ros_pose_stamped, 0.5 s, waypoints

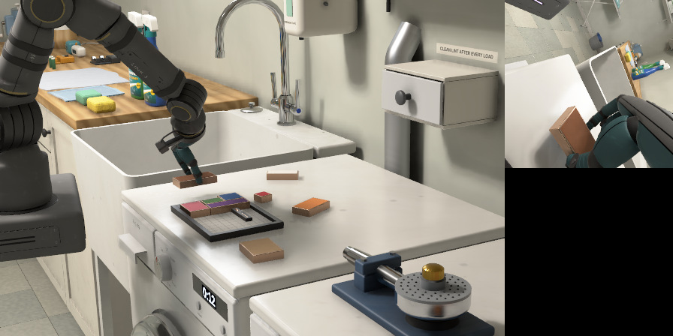R 409 64 898, 31 7 -95, -21 98 1, 24, tips 12 13 104, 13 62 105, 6 37 56. Base. Camera 127 -1579 1373, 23 93 -27, 97 -25 -4
pose: {position: {x: 0.4092, y: 0.0644, z: 0.8976}, orientation: {x: -0.104, y: 0.982, z: 0.020, w: 0.158}}
gripper: {position: 0.0237}
thumb: {thumb_x: 0.0125, thumb_y: 0.0129, thumb_z: 0.1044}
index: {index_x: 0.0126, index_y: 0.0617, index_z: 0.1054}
middle: {middle_x: 0.0055, middle_y: 0.0367, middle_z: 0.0557}
base: {forward: 0.0000, left: 0.0000, turn_left: 0.000}

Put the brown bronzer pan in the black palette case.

pose: {position: {x: 0.4201, y: -0.0727, z: 0.9026}, orientation: {x: -0.108, y: 0.981, z: 0.018, w: 0.163}}
gripper: {position: 0.0092}
thumb: {thumb_x: 0.0137, thumb_y: 0.0238, thumb_z: 0.1035}
index: {index_x: 0.0139, index_y: 0.0514, index_z: 0.1037}
middle: {middle_x: 0.0055, middle_y: 0.0378, middle_z: 0.0529}
base: {forward: 0.0006, left: 0.0001, turn_left: 0.000}
